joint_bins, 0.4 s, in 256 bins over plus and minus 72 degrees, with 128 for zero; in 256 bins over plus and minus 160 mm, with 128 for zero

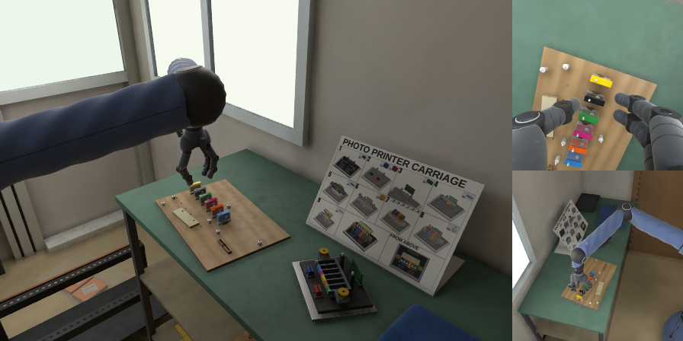R joints 37 103 -45 92 -81 9 153, 444 -910 94, 0 -1 -100, 35 -94 1, 54, tips 0 -39 177, 15 37 179, -15 38 178. Torso joints 627. Base. Camera -691 -567 736, 79 -39 -47, -45 -89 -1

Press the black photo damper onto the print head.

123 128 130 128 131 129 129 91 128 128 128 128 128 128 128 128 128 127 128 128 128
